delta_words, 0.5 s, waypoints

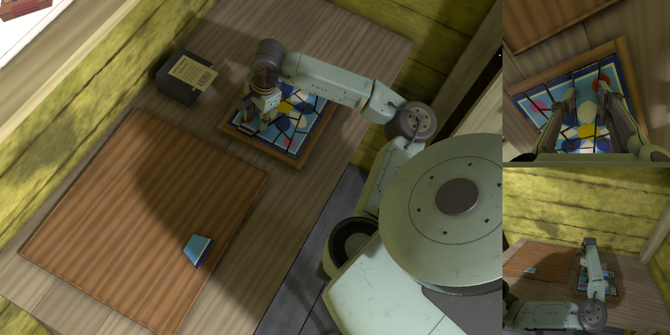R 123 1215 821, 0 100 0, -62 0 78, 37. Base. Camera 1267, 8 87 48, 100 -9 0

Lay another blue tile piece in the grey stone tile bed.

R down 7 tipaway 0 close 5 B500500500
